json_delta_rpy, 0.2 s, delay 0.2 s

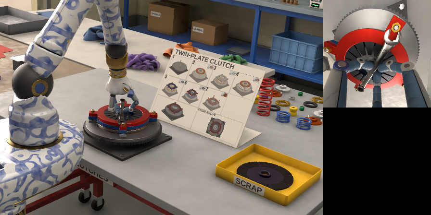R 466 61 111, 14 3 -99, -67 74 -7, 11, tips 0 -18 132, 7 6 131, -12 7 130. Base. Camera -734 -1134 822, 71 60 -37, 66 -75 6

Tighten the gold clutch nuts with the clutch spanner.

{"arm": {"position": {"x": -2.4, "y": -4.1, "z": 0.6}, "rotation": {"roll": 0.3, "pitch": 0.0, "yaw": -0.2}, "grip": 0.00}}
